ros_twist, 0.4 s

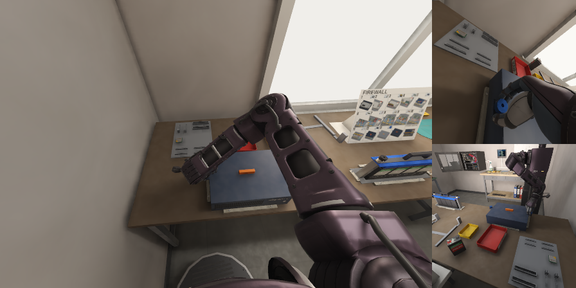R 458 -45 100, -1 1 -100, 83 -56 -2, 29, tips 12 19 105, 20 61 106, 6 60 106, -8 34 50, -18 34 45. Base. Head -12 48. Camera 129 -18 660, 65 -14 -74, -21 -98 0

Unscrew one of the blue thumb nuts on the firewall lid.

twist: {linear: {x: 0.000, y: -0.002, z: 0.002}, angular: {x: -0.02, y: -0.01, z: -1.85}}
gripper: {position: 0.028}
thumb: {thumb_x: 0.000, thumb_y: 0.000, thumb_z: 0.000}
index: {index_x: 0.000, index_y: -0.002, index_z: -0.001}
middle: {middle_x: 0.000, middle_y: 0.000, middle_z: 0.000}
ring: {ring_x: 0.000, ring_y: -0.004, ring_z: 0.010}
little: {little_x: 0.000, little_y: -0.001, little_z: 0.006}
cmd_vel: {linear: {x: 0.000, y: 0.000}, angular: {z: 0.000}}
head: {pan: 0.00, tilt: 0.00}
